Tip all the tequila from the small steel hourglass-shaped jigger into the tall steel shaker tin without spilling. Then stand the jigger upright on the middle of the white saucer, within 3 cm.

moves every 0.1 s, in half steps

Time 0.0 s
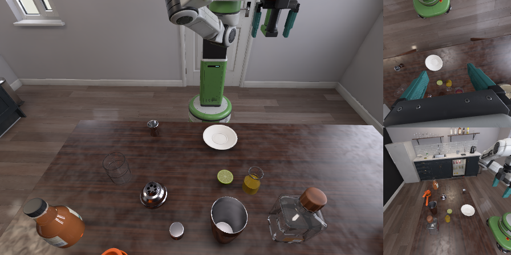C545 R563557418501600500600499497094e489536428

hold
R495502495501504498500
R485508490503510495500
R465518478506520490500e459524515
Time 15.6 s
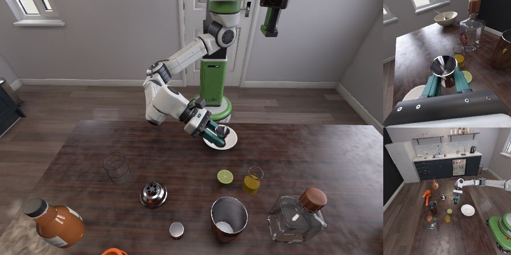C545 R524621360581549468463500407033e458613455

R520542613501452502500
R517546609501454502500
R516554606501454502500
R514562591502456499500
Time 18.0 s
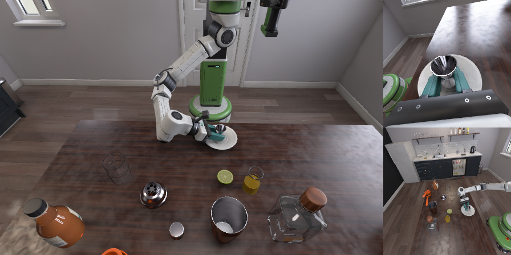C545 R529650392585549517520500402033e462628462

R500506500
R500504500
R500500500
hold
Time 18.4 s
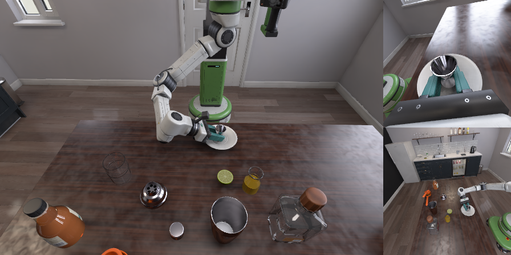C545 R529651392586549517520500402033e462628462

hold
hold
hold
hold
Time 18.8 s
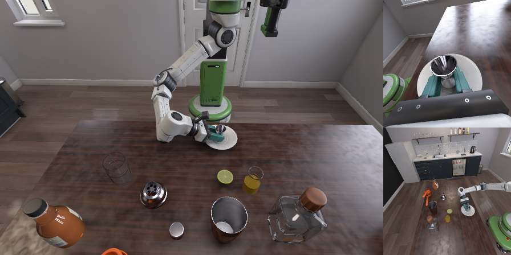C545 R529651392585549517520500402033e462628462

R500500500500500500521
hold
hold
R500500500499500502500
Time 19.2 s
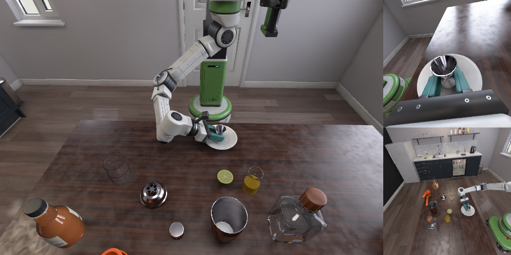C545 R529651392586549517520500402034e462628462

hold
hold
hold
hold
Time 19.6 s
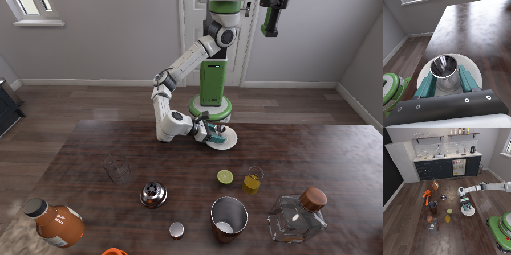C545 R529651392585550517520500402054e462628462

hold
R494494500
R485488498
R467476492
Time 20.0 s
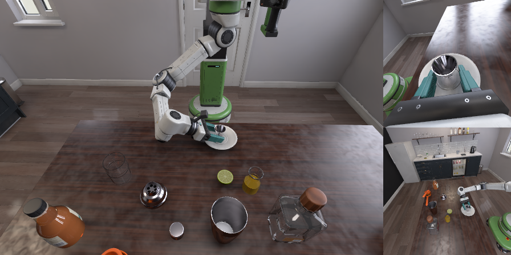C545 R527649391585550517520500402054e462627462

R452462490
R446448490
R446438490
R454432490
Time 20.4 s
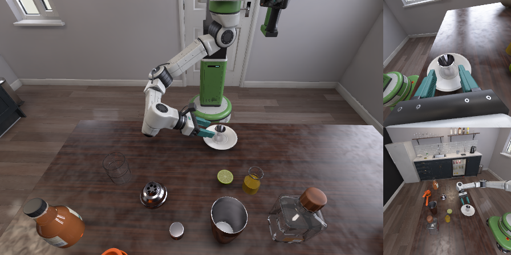C545 R515638389585550517520500402054e458620461

R465430493
R478442495
R487460497
R496478499
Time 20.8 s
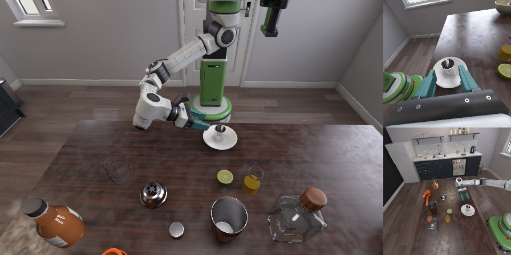C545 R511627388585550517520500402054e456613459

hold
hold
hold
hold
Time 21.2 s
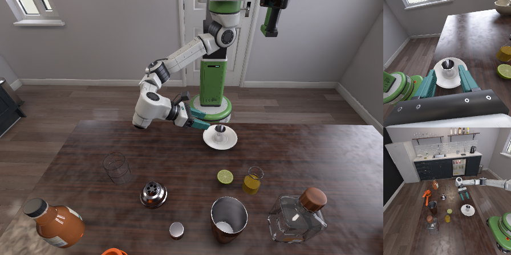C545 R511626388585550517520500402054e456613459

hold
hold
hold
hold
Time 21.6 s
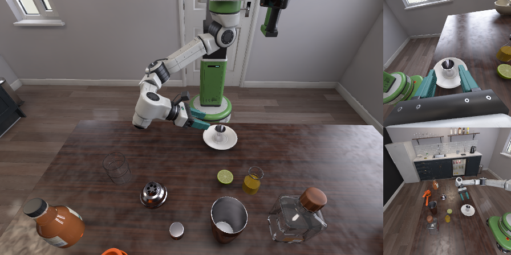C545 R511626388585550517520500402054e456613459

hold
hold
hold
hold
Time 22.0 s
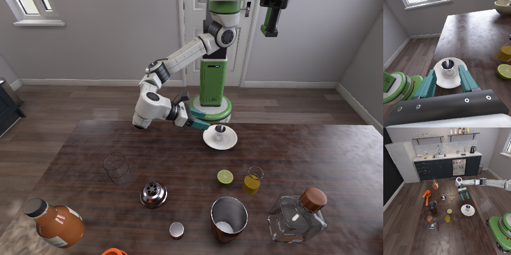C545 R511626388585550517520500402054e456613459

hold
hold
hold
hold
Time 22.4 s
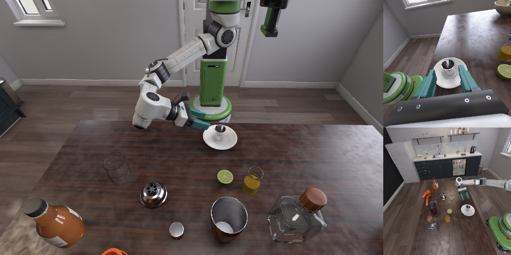C545 R511626388585550517520500402054e456613459

done
